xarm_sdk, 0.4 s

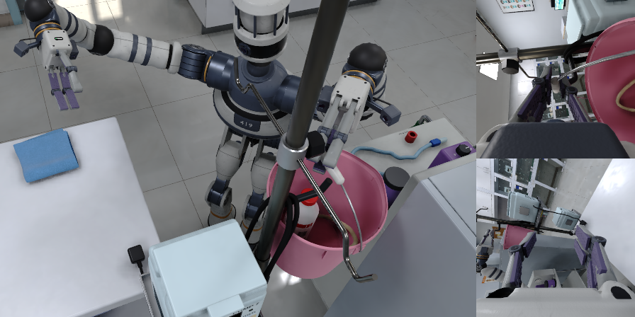R 488 -306 1243, 61 70 -37, 2 -48 -88, 70. L 593 263 1444, 99 -7 -11, -11 10 -99, 13. Camera 1047 254 1966, -60 -16 -78, -37 93 8
right.set_servo_cartesian([487.9, -306.3, 1243.2, -112.8, -17.9, -33.5])
right.set_gripper_position(495)
left.set_servo_cartesian([593.3, 263.0, 1443.8, -96.6, 5.1, -94.7])
left.set_gripper_position(94)

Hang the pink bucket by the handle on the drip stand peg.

right.set_servo_cartesian([488.0, -307.0, 1243.0, -112.7, -17.9, -33.4])
left.set_servo_cartesian([610.8, 246.1, 1418.9, -96.1, 5.1, -94.6])
left.set_gripper_position(0)
